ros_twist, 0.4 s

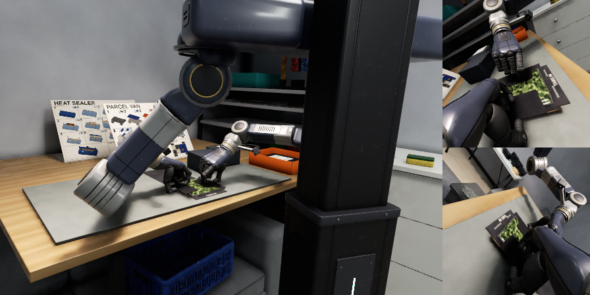R 460 86 12, 8 28 -96, -59 78 18, 20, tips 17 22 107, 17 71 107, 6 43 74, -10 40 66, -22 39 59. L 424 194 11, -7 -27 -96, -59 78 -18, 21, tips 16 -21 106, 17 -71 107, 6 -44 74, -10 -40 66, -21 -39 60. Base. Camera -546 366 363, 93 -30 -20, -30 -95 4

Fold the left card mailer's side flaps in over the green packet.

right_twist: {linear: {x: -0.002, y: 0.007, z: 0.004}, angular: {x: 0.04, y: 0.02, z: 0.02}}
right_gripper: {position: 0.025}
right_thumb: {thumb_x: 0.000, thumb_y: 0.000, thumb_z: 0.000}
right_index: {index_x: 0.000, index_y: 0.006, index_z: 0.002}
right_middle: {middle_x: 0.000, middle_y: 0.000, middle_z: 0.000}
right_ring: {ring_x: 0.000, ring_y: 0.000, ring_z: 0.000}
right_little: {little_x: 0.000, little_y: 0.000, little_z: 0.000}
left_twist: {linear: {x: 0.002, y: -0.006, z: 0.004}, angular: {x: -0.03, y: -0.03, z: 0.01}}
left_gripper: {position: 0.026}
left_thumb: {thumb_x: 0.003, thumb_y: 0.001, thumb_z: 0.003}
left_index: {index_x: 0.000, index_y: -0.007, index_z: 0.000}
left_middle: {middle_x: 0.000, middle_y: 0.000, middle_z: 0.000}
left_ring: {ring_x: 0.000, ring_y: 0.000, ring_z: 0.000}
left_little: {little_x: 0.000, little_y: 0.000, little_z: 0.000}
cmd_vel: {linear: {x: 0.000, y: 0.000}, angular: {z: 0.000}}
